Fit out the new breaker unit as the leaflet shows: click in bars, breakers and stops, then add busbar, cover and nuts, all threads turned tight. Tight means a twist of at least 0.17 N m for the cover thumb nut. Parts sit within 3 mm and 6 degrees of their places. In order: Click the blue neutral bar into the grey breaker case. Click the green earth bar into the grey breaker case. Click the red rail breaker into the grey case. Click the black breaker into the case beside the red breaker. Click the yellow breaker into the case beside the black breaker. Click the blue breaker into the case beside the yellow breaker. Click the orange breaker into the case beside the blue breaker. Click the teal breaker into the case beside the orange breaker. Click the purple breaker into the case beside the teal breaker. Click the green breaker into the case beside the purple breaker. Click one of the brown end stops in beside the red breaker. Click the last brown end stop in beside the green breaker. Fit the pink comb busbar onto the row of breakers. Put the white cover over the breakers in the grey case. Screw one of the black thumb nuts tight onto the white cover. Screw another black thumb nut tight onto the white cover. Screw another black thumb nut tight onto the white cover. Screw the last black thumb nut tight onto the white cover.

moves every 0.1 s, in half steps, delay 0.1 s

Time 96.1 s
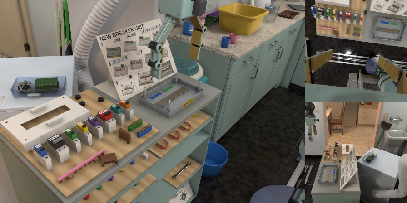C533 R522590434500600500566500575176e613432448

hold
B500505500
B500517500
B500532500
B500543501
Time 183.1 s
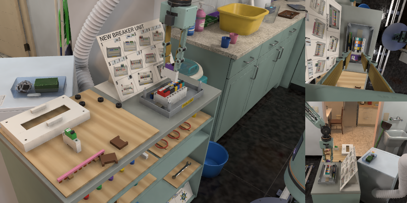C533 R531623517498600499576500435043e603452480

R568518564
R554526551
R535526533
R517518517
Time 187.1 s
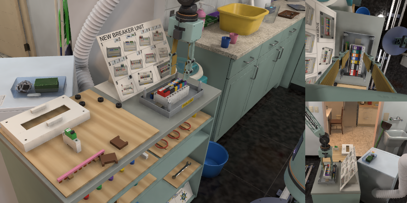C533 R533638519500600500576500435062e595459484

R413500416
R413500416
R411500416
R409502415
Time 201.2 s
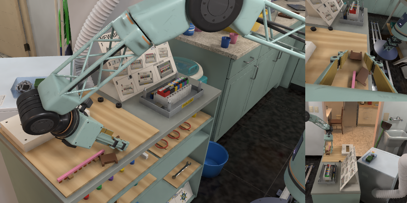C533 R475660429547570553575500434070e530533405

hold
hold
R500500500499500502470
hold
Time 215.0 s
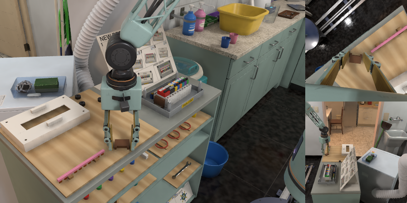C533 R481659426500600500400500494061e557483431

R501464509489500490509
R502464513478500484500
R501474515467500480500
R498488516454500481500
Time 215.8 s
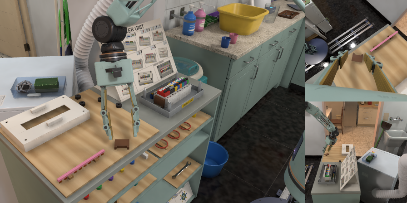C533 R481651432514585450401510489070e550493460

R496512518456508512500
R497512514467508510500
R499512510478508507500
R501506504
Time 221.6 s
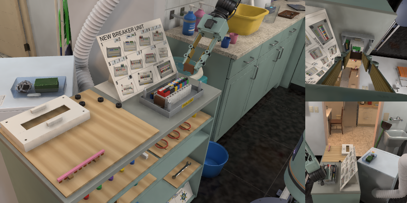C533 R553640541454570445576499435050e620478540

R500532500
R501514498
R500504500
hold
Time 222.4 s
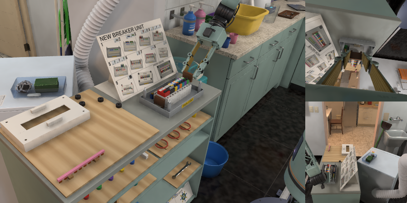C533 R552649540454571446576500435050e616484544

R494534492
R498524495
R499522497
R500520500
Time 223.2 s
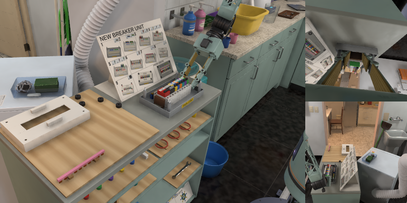C533 R551658538453569445576500435050e613490548

R500500500
hold
R500500500
hold
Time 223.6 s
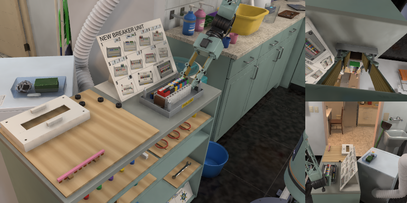C533 R551658538454570446576500435050e613489547

hold
R500500500501500498511
hold
hold
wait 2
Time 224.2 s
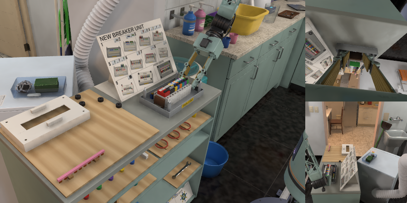C533 R551658538454570446576500435062e613489547

hold
hold
hold
R500492500
R500480500
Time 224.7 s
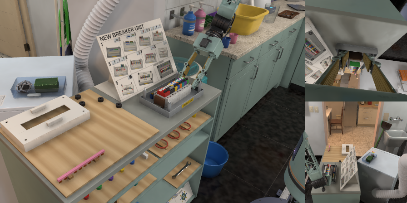C533 R551658538454571446576499435062e613488546

R500460500
R499444497
R492432487499498497500
R480428474498496493466
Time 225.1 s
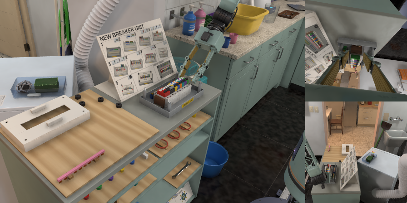C533 R551648537454571446576500435062e615482542

R464436451499492485500
R452450430498490480500
R442472418498488476500
R440488413500488475500
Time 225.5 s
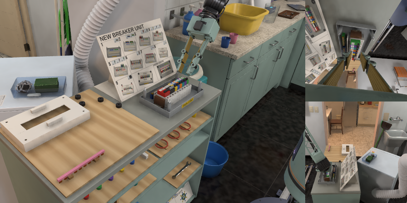C533 R541635523469577444579488440028e608470522

R436496410502490475500
R437498408505492479500
R438500412507492479500
R438500410509492480500
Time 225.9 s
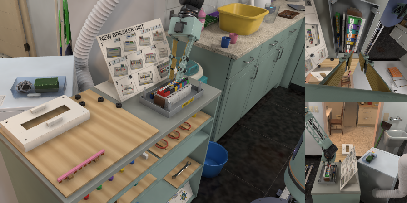C533 R527635503488583446579476444028e593469505

R438502410512494483500
R440500411514496484500
R440500413515496486500
R438500412517496489500
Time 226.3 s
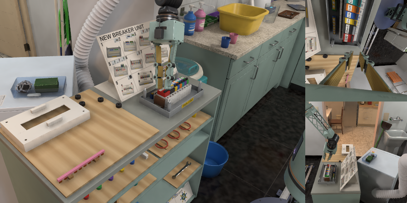C533 R514635484502590456578471445028e581470487

R440502413516498491500
R439502415517500493500
R437502414518500496500
R438500412520500497500
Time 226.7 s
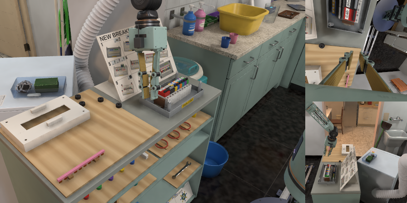C533 R500635465510594469577473442028e572471469

R437500414519500500500
R438502412518502502500
R439512415520502505500
R437528414519502507500
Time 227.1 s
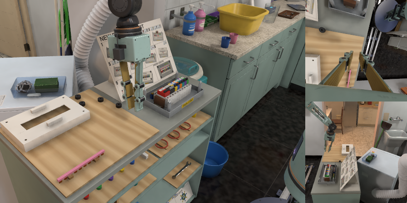C533 R487636446511598484576481438028e565475450

R437548414518502510500
R436562416517502512500
R443566422514502514500
R451562434511502512500
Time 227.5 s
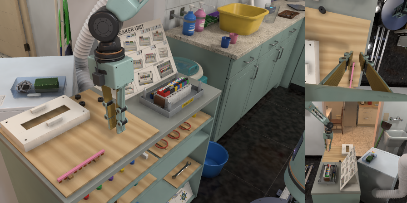C533 R473648427506600496576493435028e556484434

R465544454507502511500
R478528473503502510500
R491510490
hold
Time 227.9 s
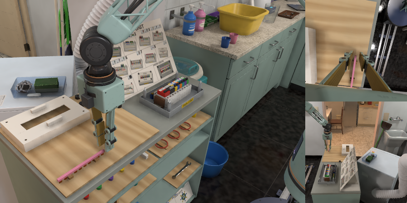C533 R468655420501600501575499434028e552489427

hold
hold
hold
hold
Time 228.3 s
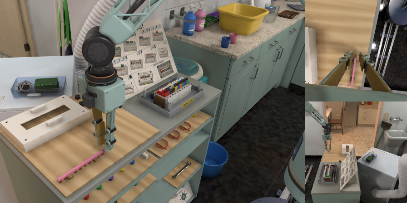C533 R468655420500600500575500434028e553488427

R500506500
R500514500
R500520500
R500520500
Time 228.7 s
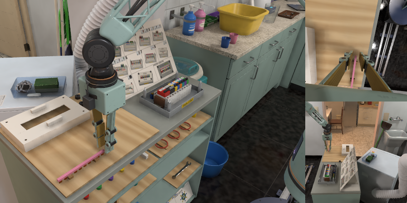C533 R468657420500600500575500434028e552489427

R500514500
R500506500
hold
R500500500502500501472
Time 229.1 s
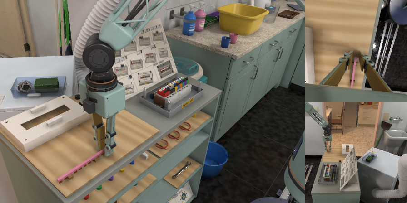C533 R468660420500600500575500434028e551491427

hold
R500500500500500500500
hold
hold
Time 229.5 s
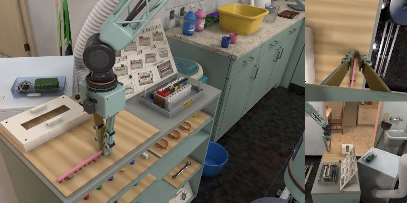C533 R468660420500600500575500434008e551491427

hold
hold
hold
R500490500
R501478503
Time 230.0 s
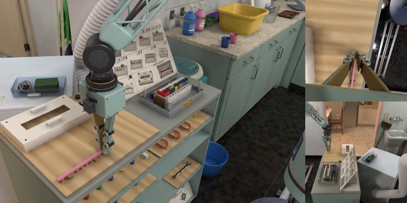C533 R468659420500600500575500434007e551491427

R508460513
R518444528
R533430552
R545424571
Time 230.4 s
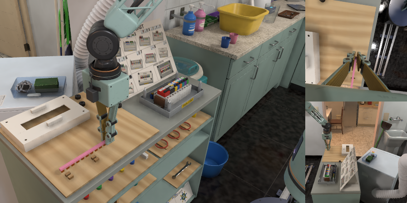C533 R472647427499600500575501434007e558481431

R554436587
R561450598
R564472601
R564486601
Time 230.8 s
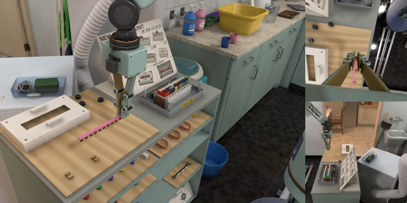C533 R485636447498600499575501434007e570469444

R564498601
R563500603
R564500601
R564500601
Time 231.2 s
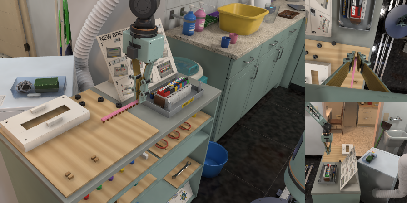C533 R499636469499600499575500434007e578464456

R564500601
R564502601
R564500601
R561500602
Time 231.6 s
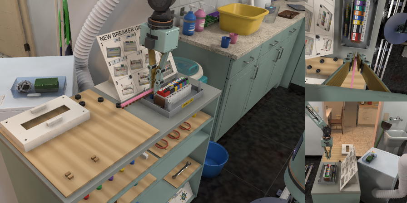C533 R512635491499600499575500434007e586460469

R564502601
R564502601
R564502601
R564502601
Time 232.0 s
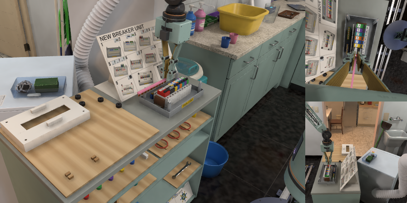C533 R526636513499600499575500434007e593459481

R561504602
R560510600
R553520584
R542526568
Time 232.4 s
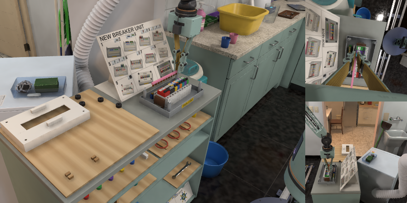C533 R539638534499600498575499434007e599460494

R525524543
R513520524
R506512508
hold
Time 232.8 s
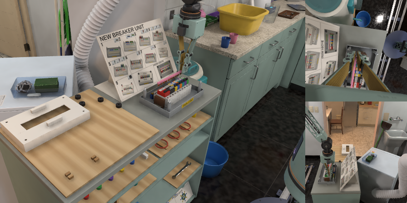C533 R543642541500600500575500434007e599462499

hold
hold
R500512500
R500522500
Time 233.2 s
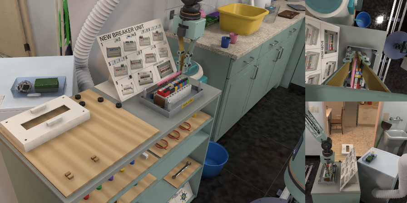C533 R543643540500600500575500434007e598463499

R499528502
R500528500
R500526500
R500520500
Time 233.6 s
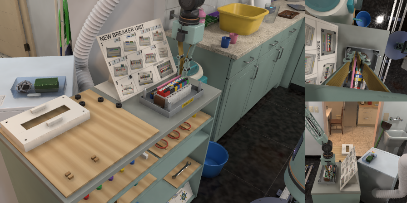C533 R543649541500600500575500434007e595466501

R500512500
R500508500
hold
hold
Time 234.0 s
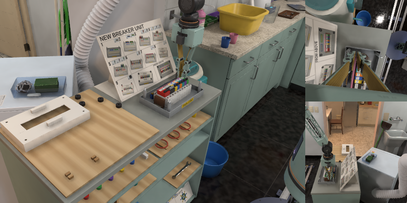C533 R543651541500600500575500434007e594467502

R500500500500500500510
R500502500500500500507
hold
hold
hold
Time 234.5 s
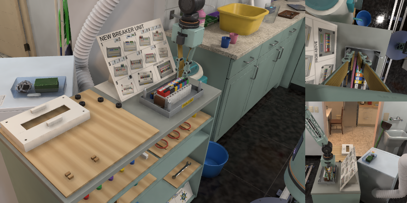C533 R543651541500600500575500434015e594467502

hold
R503498503
R507496509
R509494512
R507496509
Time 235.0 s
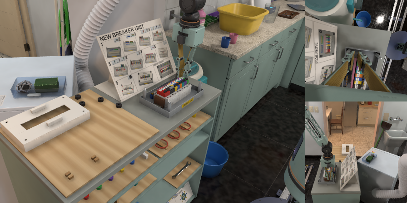C533 R544650542500600500575500434015e595467503

R505498504
R501500503500500500485
hold
R497500503
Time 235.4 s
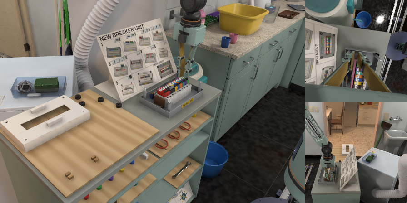C533 R545650543500600500575500434015e596466503

R494500504
R493502502
R491502495
R489500490
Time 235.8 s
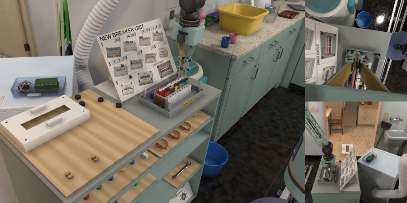C533 R543650543500600500575500434000e595467503

R489500490
R493500491
R496500494
hold
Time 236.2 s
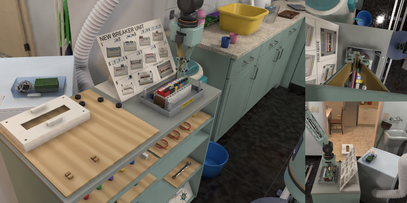C533 R542650541500600500575500434000e594467502

hold
hold
R500490500
R500480500
R497466497500496500500
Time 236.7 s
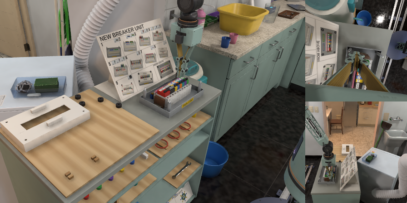C533 R542649541500600500575500434000e595466501

R490458492500492500540
R476458479500480500540
R461468465500466500540
R443484450501452498540
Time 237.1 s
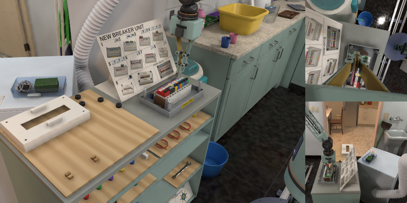C533 R538640538499600500582501443011e597462495

R431494437501442498540
R423500435500436500540
R423502435497436501540
R421502434497436501540
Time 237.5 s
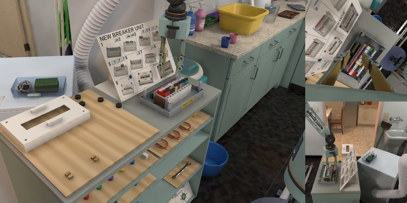C533 R523639524501600501599500485068e588464486

R418502433497436501540
R417500435497436501540
R416500438497436503538
R412502437497436503500
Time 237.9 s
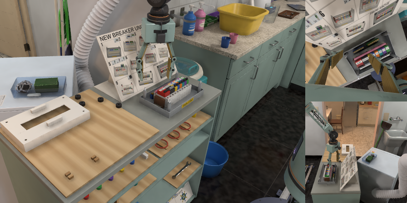C533 R505639510501600501594498534126e578469478

R410500436499438504500
R407502438499438504500
R404502441499436504500
R402502442499436504500
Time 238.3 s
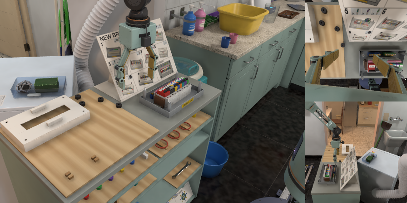C533 R485639496501600501567499575142e567477470

R398500441497438503500
R397502443497438503500
R395502444499436504500
R391502442499436504500
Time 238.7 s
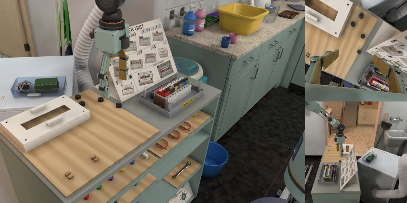C533 R463639483502600500523499597142e555488462

R388502444499438504500
R388504446499438504500
R388504446498438506500
R389512448498440506500
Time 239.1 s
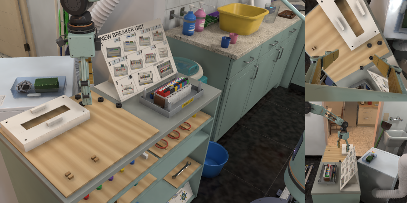C533 R439639470503600500474500597142e541506455

R390522451498442506500
R401534457500448506500
R413540463500456506500
R432538472498466506500
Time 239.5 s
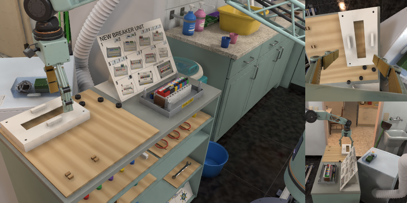C533 R417643459502600500436501577142e527533449

R451534483498476506500
R471520492500488506500
R486508497501496504500
hold
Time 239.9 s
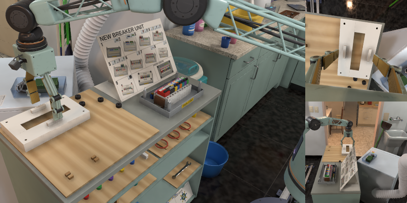C533 R408649455501600500424501565142e523545448

hold
hold
hold
R500506500
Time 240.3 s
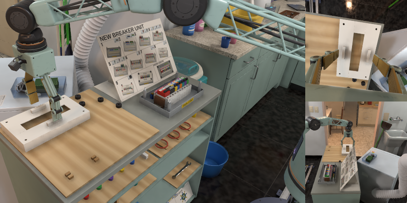C533 R408649456500600500424500565142e524544448

R500514500
R500520500
R500520500
R500512500
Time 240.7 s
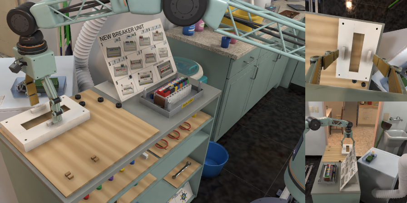C533 R408652456500600500424500565142e523545448

R500506500
hold
R500500500500500500463
hold
